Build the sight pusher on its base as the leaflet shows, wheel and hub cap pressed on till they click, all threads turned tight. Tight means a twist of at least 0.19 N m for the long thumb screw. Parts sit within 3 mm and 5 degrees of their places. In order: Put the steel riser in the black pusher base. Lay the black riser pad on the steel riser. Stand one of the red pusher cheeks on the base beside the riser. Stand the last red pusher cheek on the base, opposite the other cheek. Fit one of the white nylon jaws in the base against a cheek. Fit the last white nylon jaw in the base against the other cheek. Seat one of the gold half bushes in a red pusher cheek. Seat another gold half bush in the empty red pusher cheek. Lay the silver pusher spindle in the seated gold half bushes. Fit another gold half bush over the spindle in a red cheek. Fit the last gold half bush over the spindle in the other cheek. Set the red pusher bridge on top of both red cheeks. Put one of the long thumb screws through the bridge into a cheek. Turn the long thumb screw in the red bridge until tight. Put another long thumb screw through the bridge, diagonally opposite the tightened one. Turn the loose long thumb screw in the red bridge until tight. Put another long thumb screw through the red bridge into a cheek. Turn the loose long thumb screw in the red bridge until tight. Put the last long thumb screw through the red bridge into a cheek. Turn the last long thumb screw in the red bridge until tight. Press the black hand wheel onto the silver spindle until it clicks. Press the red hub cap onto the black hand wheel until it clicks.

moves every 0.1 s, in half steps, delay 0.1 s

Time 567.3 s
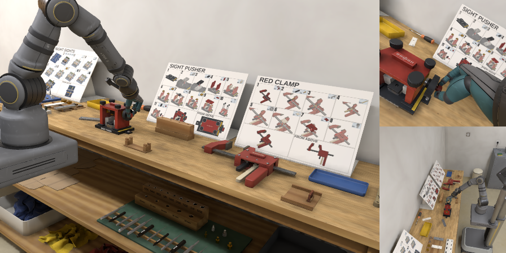C516 R446583566475595519561500579005t511527604i515551605m506538553e409489485

R507498496
hold
hold
hold
hold
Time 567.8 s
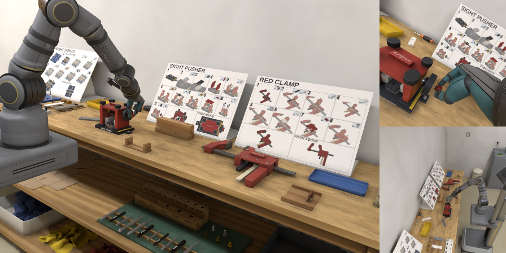C516 R447583565475595519561500579005t511527604i515551605m506538553e410490485

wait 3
R498502501502506501500
R495502503501512502500
R493502504501516502500
R493500504501514502500
R492500506
R494500507
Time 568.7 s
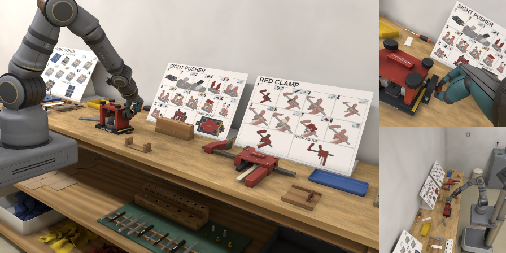C516 R446583566475594522567500574005t511527604i515551605m506538553e408489485

R494500505
R495500503
hold
R499500502
hold
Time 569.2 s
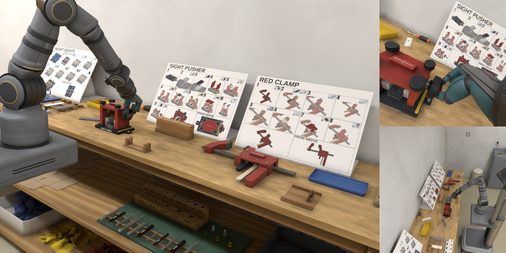C516 R445583566475594523568500573004t511527604i515551605m506538553e408489485

hold
hold
R497500503
R494500505
R492500506
R487500509
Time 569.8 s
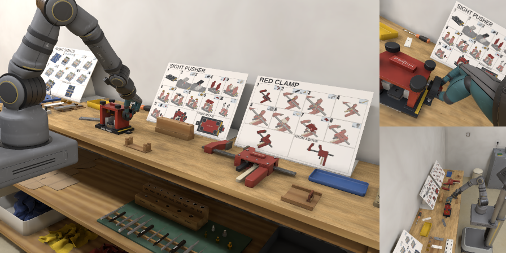C516 R445583567475594523568500573004t510527604i514551605m506538553e408489485

R484500512500500500500
R480500513
R477500514
R474500517
R472500519
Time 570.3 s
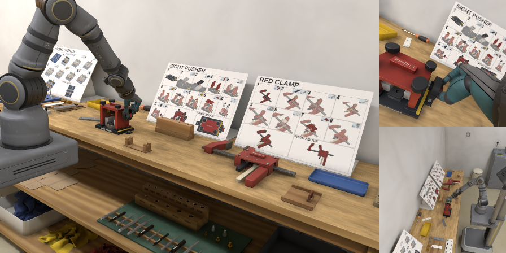C516 R444583567476594523569500572004t508528603i513551605m506538553e407488486

R472502519
R472502519
hold
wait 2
R474502517
R479502515
